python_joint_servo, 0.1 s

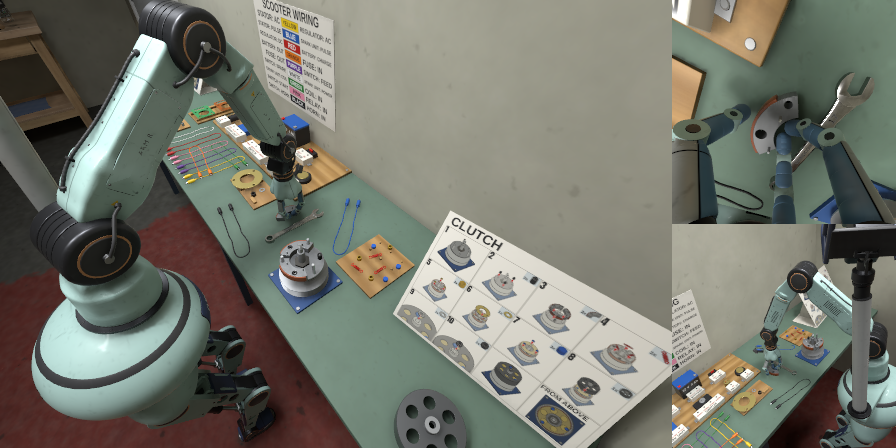R joints -17 38 111 -5 24 113, 425 136 22, 0 0 -100, -2 -100 0, 31, tips 0 -50 147, 9 5 147, -9 5 147. Torso joints 289. Base. Camera 109 -535 736, 41 55 -73, 79 -61 -2
arm.servo_j([-0.294, 0.668, 1.939, -0.087, 0.417, 1.964])
arm.gripper.move(0.031)
arm.move_thumb(0.000, -0.050, 0.147)
arm.move_index(0.009, 0.005, 0.147)
arm.move_middle(-0.009, 0.005, 0.147)
torso.move(0.289)
base.move(0.000, 0.000, 0.000)

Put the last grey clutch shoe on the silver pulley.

arm.servo_j([-0.293, 0.677, 1.939, -0.090, 0.406, 1.966])
